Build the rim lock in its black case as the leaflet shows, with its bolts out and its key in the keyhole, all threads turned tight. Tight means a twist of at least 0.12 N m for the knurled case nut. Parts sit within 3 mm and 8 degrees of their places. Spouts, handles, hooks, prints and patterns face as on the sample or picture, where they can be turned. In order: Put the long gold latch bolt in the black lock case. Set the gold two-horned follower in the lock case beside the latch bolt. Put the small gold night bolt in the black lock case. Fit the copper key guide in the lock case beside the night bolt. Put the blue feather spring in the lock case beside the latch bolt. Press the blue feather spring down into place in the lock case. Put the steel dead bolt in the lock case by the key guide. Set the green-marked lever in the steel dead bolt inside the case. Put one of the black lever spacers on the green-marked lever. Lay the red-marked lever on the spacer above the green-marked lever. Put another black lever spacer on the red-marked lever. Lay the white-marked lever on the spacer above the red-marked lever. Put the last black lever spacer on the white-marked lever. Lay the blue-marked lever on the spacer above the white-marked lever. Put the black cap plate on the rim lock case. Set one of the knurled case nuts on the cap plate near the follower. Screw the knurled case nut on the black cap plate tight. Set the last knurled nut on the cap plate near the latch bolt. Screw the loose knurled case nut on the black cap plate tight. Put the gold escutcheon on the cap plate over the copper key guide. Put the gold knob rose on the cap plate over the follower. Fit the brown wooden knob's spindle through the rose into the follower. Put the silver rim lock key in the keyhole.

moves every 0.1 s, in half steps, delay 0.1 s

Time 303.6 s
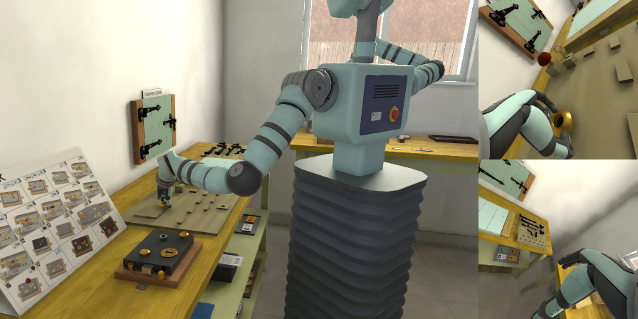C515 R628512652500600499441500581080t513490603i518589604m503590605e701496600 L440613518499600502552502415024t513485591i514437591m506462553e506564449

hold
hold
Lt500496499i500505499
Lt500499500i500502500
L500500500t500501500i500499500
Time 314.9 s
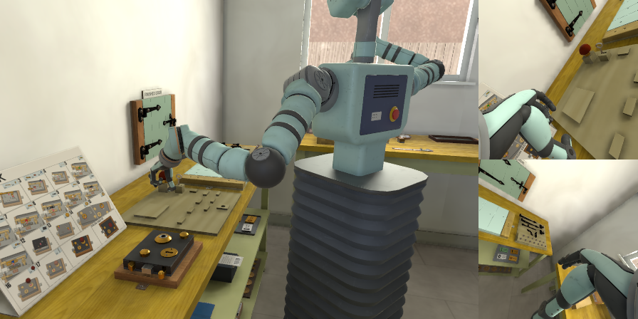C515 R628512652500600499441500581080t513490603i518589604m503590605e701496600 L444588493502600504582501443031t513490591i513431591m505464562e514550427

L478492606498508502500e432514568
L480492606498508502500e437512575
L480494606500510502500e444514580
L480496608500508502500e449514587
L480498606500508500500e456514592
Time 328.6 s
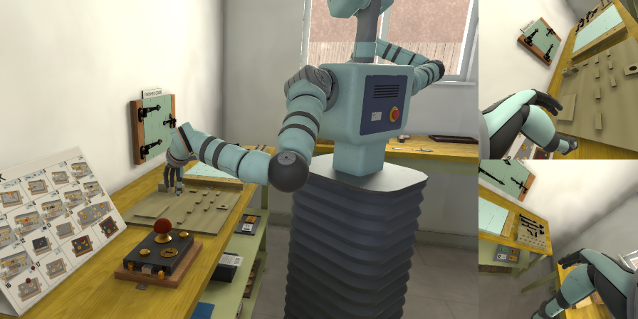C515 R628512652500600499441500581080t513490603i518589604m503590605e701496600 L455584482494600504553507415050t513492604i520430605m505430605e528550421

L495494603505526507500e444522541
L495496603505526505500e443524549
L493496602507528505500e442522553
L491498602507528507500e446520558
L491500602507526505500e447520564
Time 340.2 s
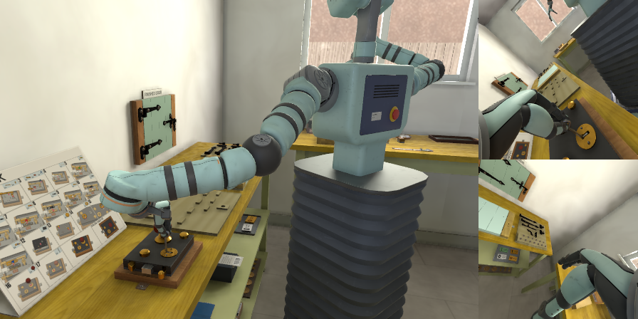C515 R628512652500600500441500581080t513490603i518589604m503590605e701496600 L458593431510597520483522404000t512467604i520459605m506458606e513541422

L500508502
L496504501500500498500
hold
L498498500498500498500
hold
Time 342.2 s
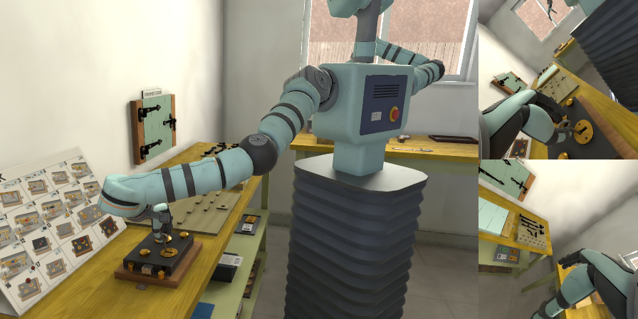C515 R628512652500600500441500581080t513490603i518589604m503590605e701496600 L457593430511597520483521404021t513478604i520444605m506444605e511541423

L502462500498492502500t500517500i500483500m500483500
L504454501497484504500t500514500i500486500m500486500
L506446501495476507500
L508442499493472507500
L510442500493472507500t500502500i500499500e557496477
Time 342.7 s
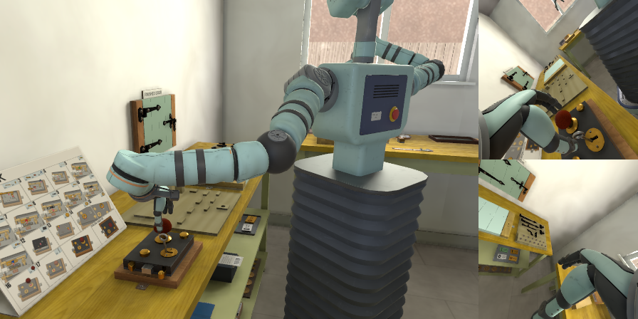C515 R628512652500600500441500581080t513490603i518589604m503590605e701496600 L458582430504599517496517402058t513496605i520425605m506425605e520538417

L512452500495480505500
L512464500
L508478499500498500500
L502490500
hold
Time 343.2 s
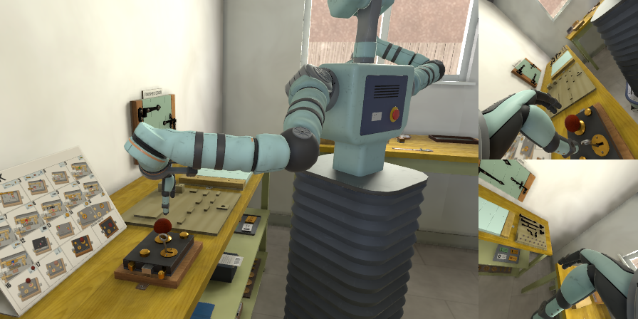C515 R628512652500600500441500581080t513490603i518589604m503590605e701496600 L461572429499599514507514401060t512497605i520424605m506424605e530536412

hold
hold
L494508501502498500500t500495500i500506500m500506500
L490516500506498501500t500489500i500512500m500511500
L486520502508498501500t500489500i500513500m500512500
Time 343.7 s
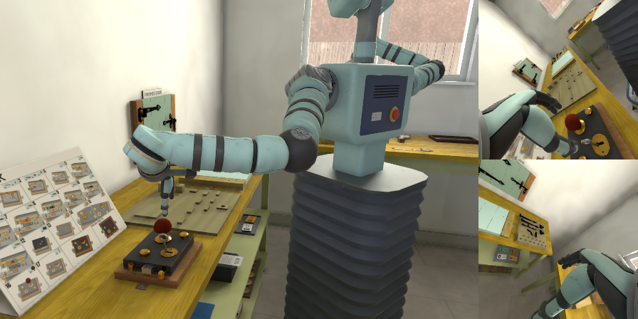C515 R628512652500600500441500581080t513490603i518589604m503590605e701496600 L460574429499599515508515401056t513495605i520427605m506427605e530536413

L484524501508498501500t500489500i500512500m500512500
L484524499508498501500t500490500i500512500m500512500
L484524499508496501500t500490500i500510500m500511500
L486524500508496501500t500490500i500505500m500505500
L486524500506498501500t500496500i500503500m500504500
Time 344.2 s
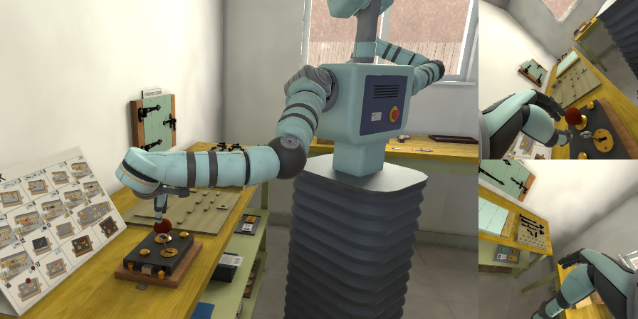C515 R628512652500600500441500581080t513490603i518589604m503590605e701496600 L456580429498597523510523403025t513481605i520444605m506443605e525541416

L488524502t500498500i500501500m500501500
L488524502500500500500t500497499i500504499m500504499
L492524501t500498500i500501500m500501500
L496526501t500496499i500502500m500502500
L500528502t500499500i500499500m500499500
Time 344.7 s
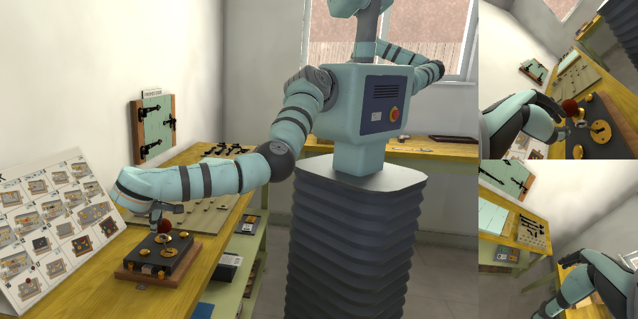C515 R628512652500600500441500581080t513490603i518589604m503590605e701496600 L453589429497597526511526404014t513474604i520448605m506448605e520544420

L502526502
L502526502i500499500
L502528502
L502528502
L502526500500500500500
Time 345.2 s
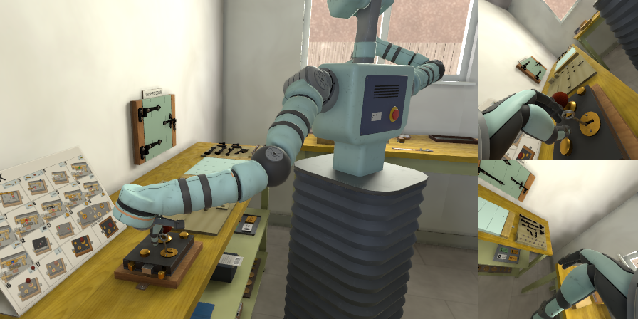C515 R628512652500600500441500581080t513490603i518589604m503590605e701496600 L453597430497597526511526404014t513474604i520447605m506447605e518548423

L500524500
L500520502
hold
L502500502
L502498500
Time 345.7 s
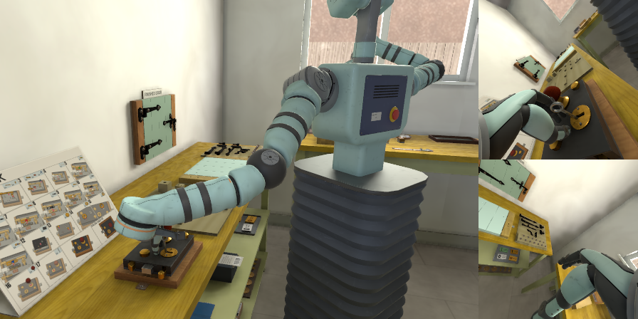C515 R628512652500600500441500581080t513490603i518589604m503590605e701496600 L453602430497597526511526404014t513474604i520447605m506447605e517550426

hold
Lt500501500
hold
L502498502
hold
L504498503
hold
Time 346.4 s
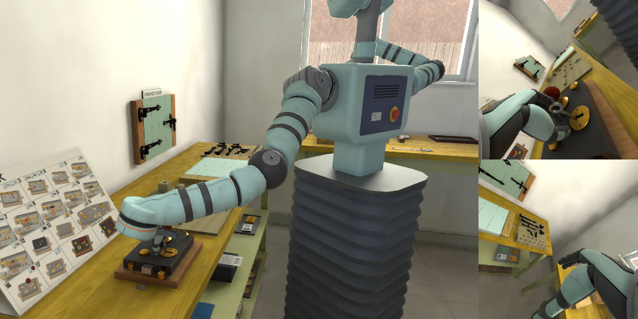C515 R628512652500600500441500581080t513490603i518589604m503590605e701496600 L453602430497597526511526404014t512474604i520447605m506447605e517550425

L504498503
Lt501501501
L502498502
L502498500
L502498500
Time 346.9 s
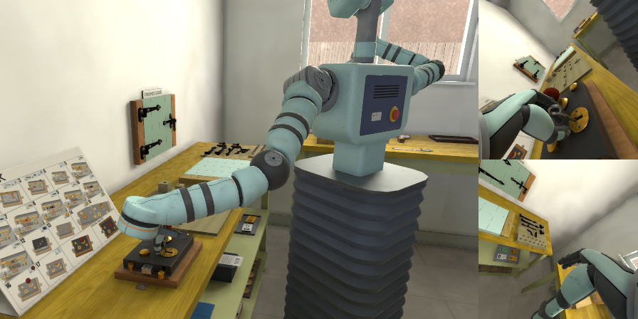C515 R628512652500600500441500581080t513490603i518589604m503590605e701496600 L454602430497597526511526404014t512474605i520447605m506447605e518551425

hold
hold
L498498500
L494498499t501501500
L494498499
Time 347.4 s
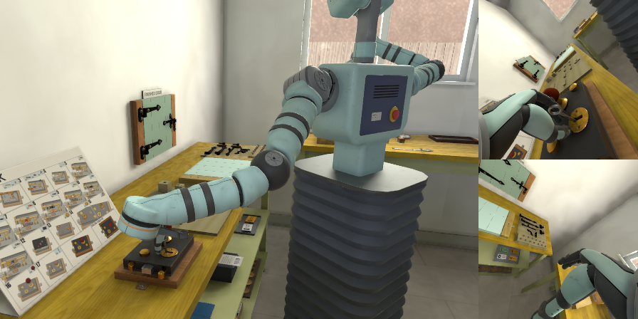C515 R628512652500600500441500581080t513490603i518589604m503590605e701496600 L454602430497597526511526404014t513474605i520447605m506447605e518551425

L494498499
hold
Lt499502500
hold
hold
L502498502
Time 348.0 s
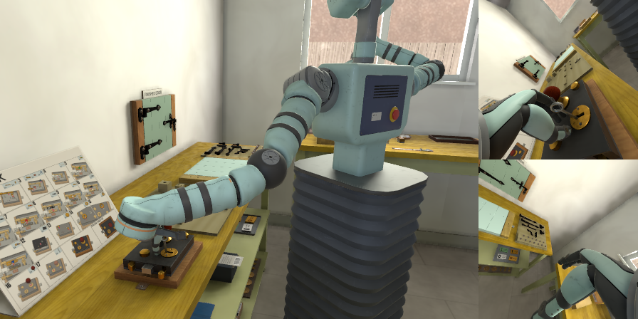C515 R628512652500600500441500581080t513490603i518589604m503590605e701496600 L453602430497597526511526404015t514474605i520447605m506447605e517550425

L504498503t499501499
L504498503
L506498503t499500500
Lt500499500
hold
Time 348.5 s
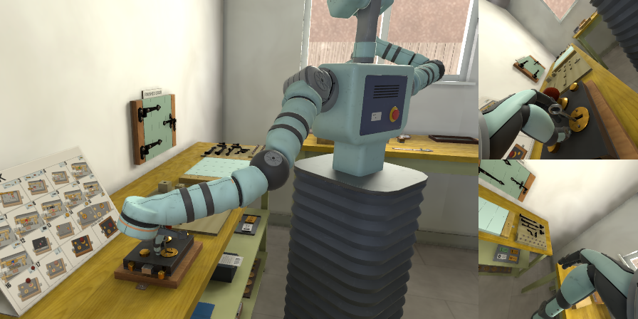C515 R628512652500600500441500581080t513490603i518589604m503590605e701496600 L454602430497597526511526404016t512475604i520447605m506447605e518550425

hold
L502498502
hold
hold
hold
L491490503
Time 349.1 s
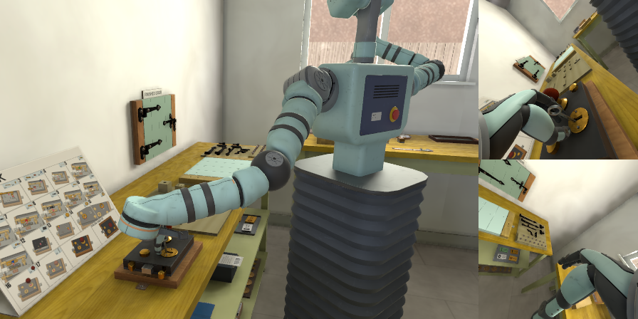C515 R628512652500600500441500581080t513490603i518589604m503590605e701496600 L454602430497597526511526404015t512474604i520447605m506447605e519551425

L483482503t500499501
L483474507
L484466510
L489460506
L495458503
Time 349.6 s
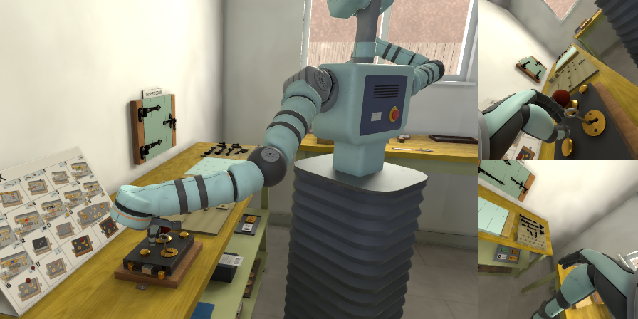C515 R628512652500600500441500581080t513490603i518589604m503590605e701496600 L451596432497597526511526404014t512474605i520447605m506447605e517548424

L500458502
L500458502
L502458500
L504460499
L509460497
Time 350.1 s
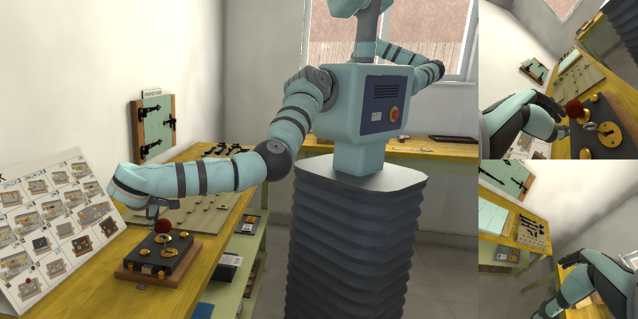C515 R628512652500600500441500581080t513490603i518589604m503590605e701496600 L450587432497597525511526404014t513473605i520447605m506447605e519544421

L511460496
L513460496
L511462496
L509468497
L507476497
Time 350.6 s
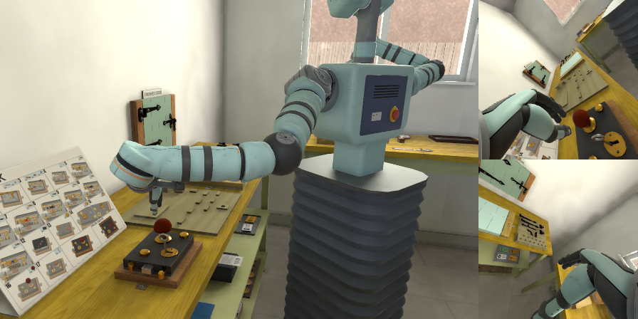C515 R628512652500600500441500581080t513490603i518589604m503590605e701496600 L453575430497597525511526404014t513473605i520447605m506447605e523539416

L504486499
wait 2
Lt500503499i500498500m500498500
Lt500508499i500493500m500492500
L500496502t500513499i500487500m500487500
Lt500511500i500489500
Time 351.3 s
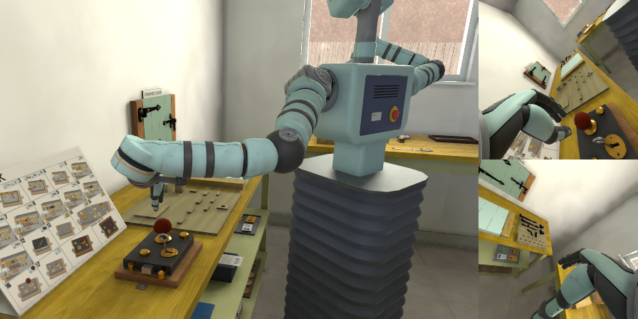C515 R628512652500600500441500581080t513490603i518589604m503590605e701496600 L454573430497597526511526404018t512476604i520445605m506445605e524537415

hold
hold
hold
hold
hold
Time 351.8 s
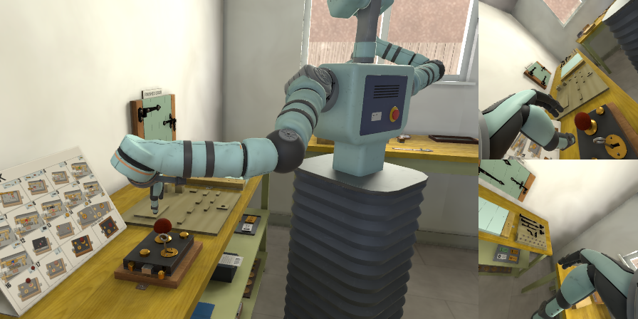C515 R628512652500600500441500581080t513490603i518589604m503590605e701496600 L454573430497597526511526404040t512486604i520435605m506434605e524537415

hold
hold
hold
hold
hold
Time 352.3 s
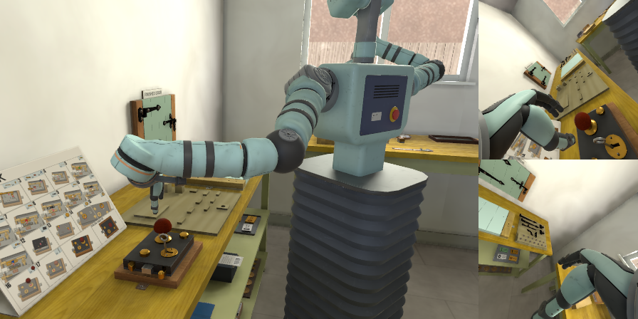C515 R628512652500600500441500581080t513490603i518589604m503590605e701496600 L454573430497597526511526404040t512487604i520434605m506434605e524537415

done
